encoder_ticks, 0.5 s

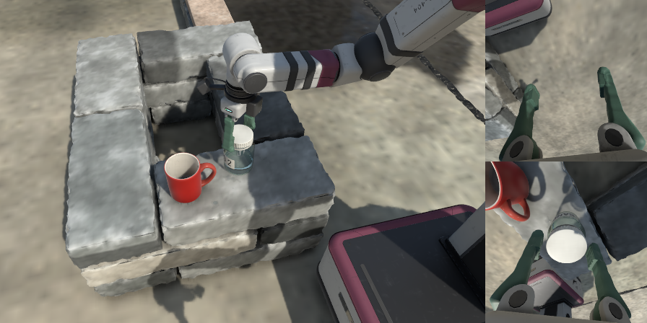R joints 8 25 86 25 -94 -131, 378 -400 415, 1 -1 -100, -74 -67 0, 75. L joints 10 -10 105 -10 -114 0, 372 212 471, 0 0 -100, 0 100 0, 100. Torso joints 446. Camera 533 165 1009, -18 -62 -76, -97 25 3
2138,2338,3032,2334,980,552,75,2163,1938,3239,1932,749,2053,100,446

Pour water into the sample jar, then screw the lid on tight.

2133,2354,3078,2353,943,571,75,2164,1938,3238,1932,750,2053,100,446
